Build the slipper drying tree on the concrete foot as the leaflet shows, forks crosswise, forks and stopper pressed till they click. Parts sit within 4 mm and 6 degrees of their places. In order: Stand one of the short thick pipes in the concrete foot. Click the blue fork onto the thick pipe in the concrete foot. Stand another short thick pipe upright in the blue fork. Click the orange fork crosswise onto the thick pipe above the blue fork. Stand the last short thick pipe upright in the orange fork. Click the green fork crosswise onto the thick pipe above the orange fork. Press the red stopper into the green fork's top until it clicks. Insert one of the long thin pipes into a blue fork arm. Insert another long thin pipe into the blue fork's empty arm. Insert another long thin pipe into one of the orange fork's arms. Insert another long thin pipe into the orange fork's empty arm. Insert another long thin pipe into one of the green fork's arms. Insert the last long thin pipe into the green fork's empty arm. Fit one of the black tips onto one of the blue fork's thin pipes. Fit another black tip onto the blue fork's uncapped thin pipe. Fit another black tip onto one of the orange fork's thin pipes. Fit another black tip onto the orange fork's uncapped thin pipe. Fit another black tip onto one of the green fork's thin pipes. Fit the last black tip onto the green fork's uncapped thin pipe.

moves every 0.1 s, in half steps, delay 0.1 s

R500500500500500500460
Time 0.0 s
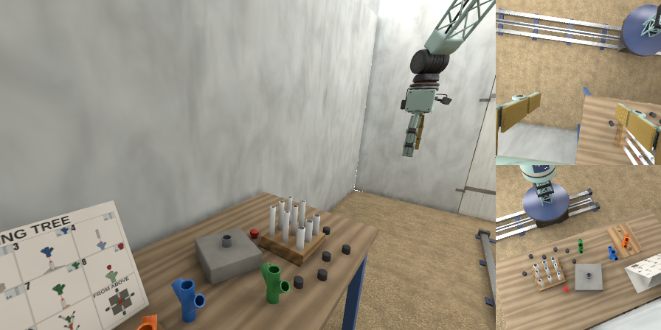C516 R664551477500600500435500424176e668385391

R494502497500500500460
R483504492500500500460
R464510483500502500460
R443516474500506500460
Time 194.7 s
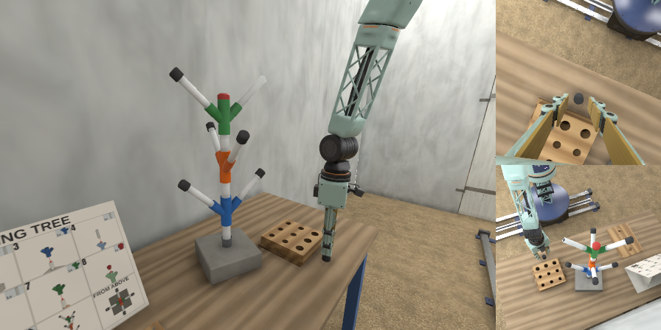C516 R570620423500600500457500410052e591424391

R500508498
R500520498
R500536498
R500540500
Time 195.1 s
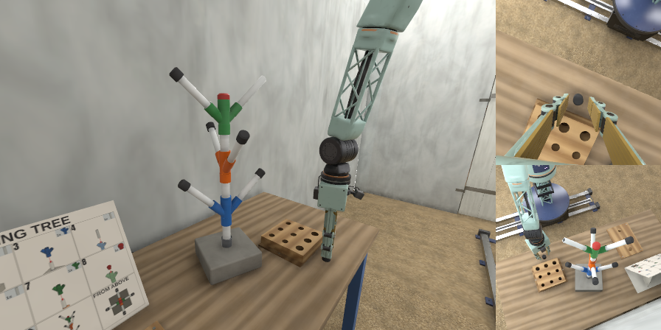C516 R570624423500600500457500410052e590427392

R500534500
R500522500
hold
hold
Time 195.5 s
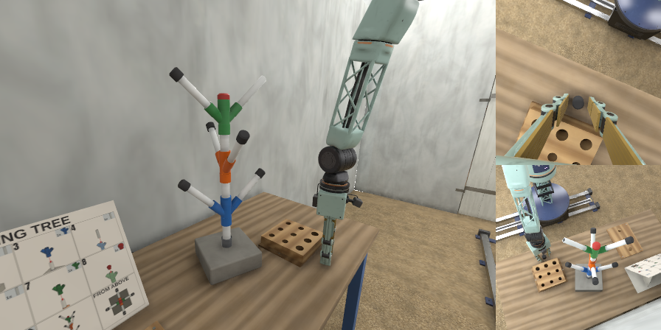C516 R570629423500600500457500410052e589432393

R500500500500502500460
R500500500500502500460
R500500500500500500460
R502500500500500500460
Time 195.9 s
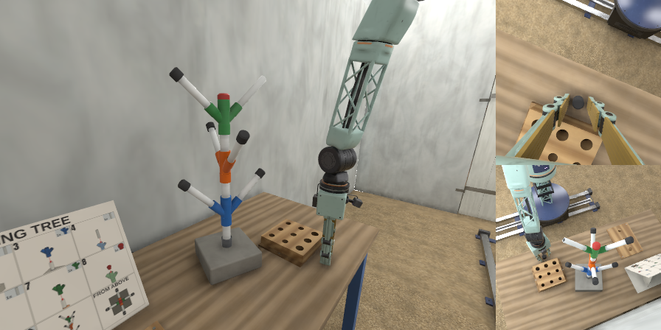C516 R570629423500600500456500410035e589432393

R500500500500500500465
hold
hold
hold
R500490500
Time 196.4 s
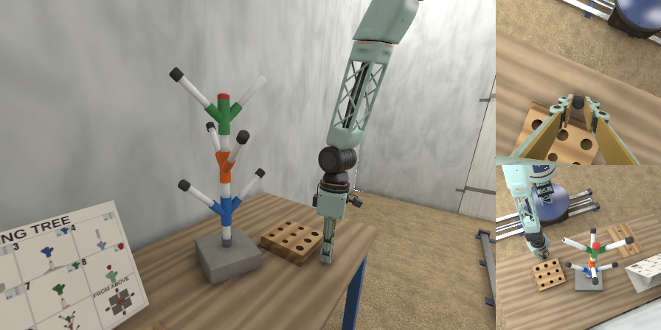C516 R570629423500600500456500410028e589432393

R500476500
R496450503500500502500
R489430505497500504500
R483408508493500507500
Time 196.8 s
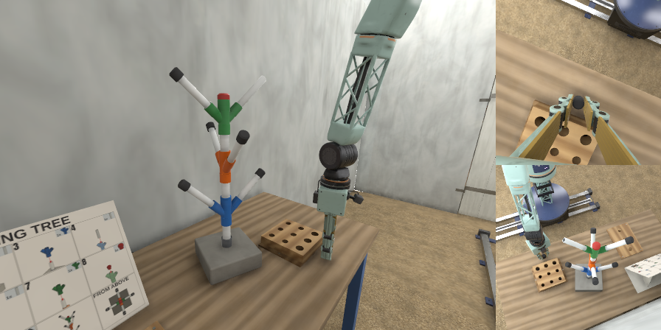C516 R569622423499600501456500410028e591424390

R476398511491502511500
R472390514488502515500
R470390514488502517500
R468390514487502519500
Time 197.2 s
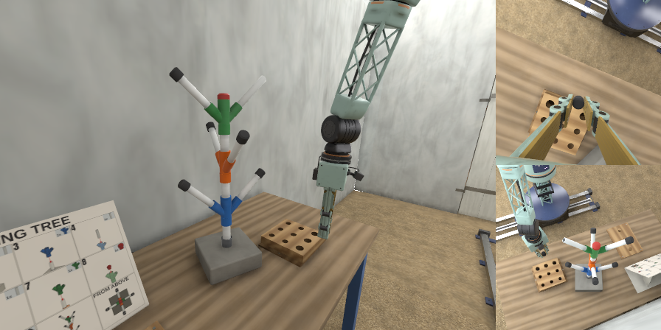C516 R564601425492600496456493411028e599408386

R468390516487502519500
R468392516487502519500
R468392516487502519500
R468390516487502519500
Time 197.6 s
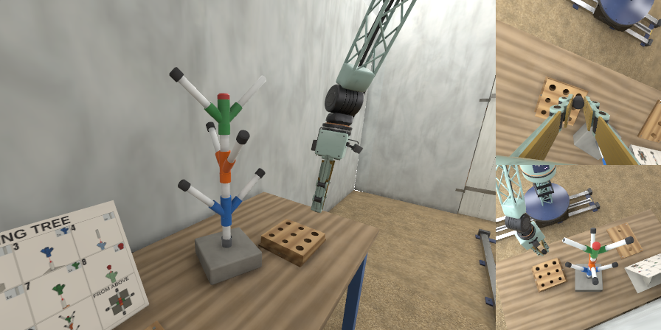C516 R558579428481598490456482412028e607395381

R467390518487502519500
R468392516487502519500
R465392518487502519500
R468390516487502519500
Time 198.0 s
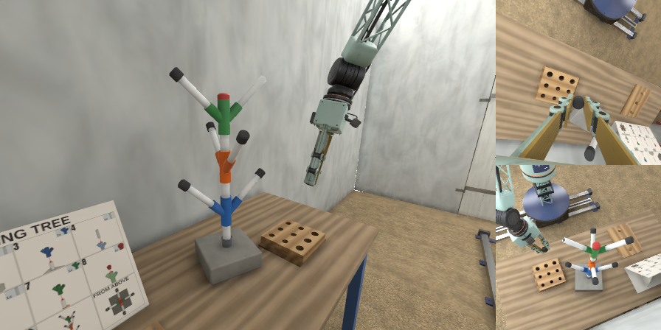C516 R552556431470594484457472414028e614386377

R465392518487502519500
R466392516487502521500
R464392515487502521500
R466392516487502519500
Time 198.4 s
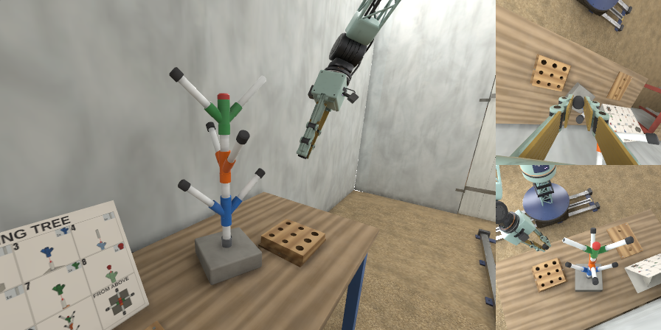C516 R545534434459589478459461418028e620380374

R463392517489502519500
R464392515489502519500
R462392515489504521500
R460394515487504521500
